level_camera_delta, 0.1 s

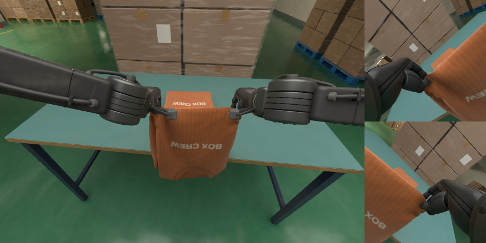R 159 291 363, -2 95 30, -3 -30 95, 1, tips 13 36 103, 18 51 107, 0 48 106, -10 40 102, -23 41 92. L -75 291 367, 2 95 31, -7 31 -95, 0, tips 17 -40 101, 16 -52 106, 4 -47 104, -11 -43 102, -23 -44 92. Base. Head 0 42. Camera 567, 0 67 74, 100 0 0

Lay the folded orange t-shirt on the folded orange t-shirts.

R500500500500500500499t505532480i498475488m504488494r500500500l500500500 L500500500t501475483i501524490m500507496r500500500l500500500 B506500500
